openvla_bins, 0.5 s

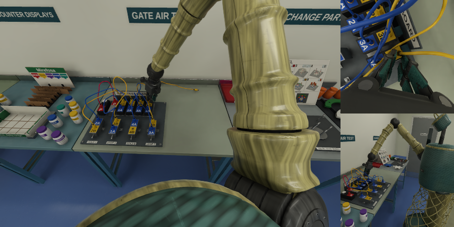R -123 -99 884, -21 51 84, 67 -54 50, 15. Base. Head -30 46. Camera 670, 0 -69 -72

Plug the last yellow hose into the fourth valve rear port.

128 137 137 129 127 129 0 128 128 128 128 128
